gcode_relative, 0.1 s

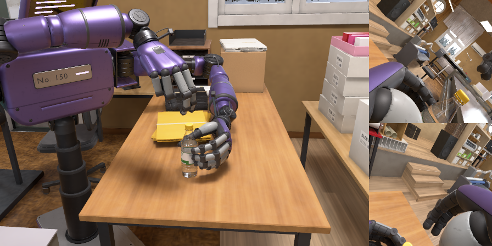R 748 196 1233, 16 11 -98, 98 -14 14, 59, tips 25 40 217, 42 126 219, 11 125 219, -17 71 110, -38 70 98. L 764 228 1059, -8 -99 -10, -100 8 0, 59, tips 26 -37 218, 36 -122 219, 7 -123 219, -22 -123 213, -48 -120 191. Camera 1604 -466 1616, -72 57 -39, 63 78 -2

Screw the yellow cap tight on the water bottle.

T1 G91 G1 X-4.7 Y-11.0 Z11.2 A2.4 B-3.2 C0.3 S60.3
T2 G91 G1 X-0.2 Y6.8 Z1.2 A0.0 B0.0 C0.0 S95.9
T2 M100 (thumb) 0.6 11.2 0.0
T2 M100 (index) 0.0 -6.7 0.0
T2 M100 (middle) 0.0 -7.1 -0.1
T2 M100 (ring) 0.0 -5.9 0.0
T2 M100 (little) 1.0 -4.1 0.0
